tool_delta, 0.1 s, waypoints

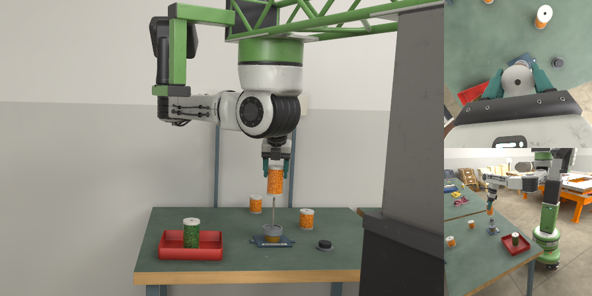R 192 280 1344, 7 93 35, 98 0 -19, 56. Base. Camera 1376, 0 15 99, 100 -3 0

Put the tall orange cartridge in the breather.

R488499532500500500490 B501500500
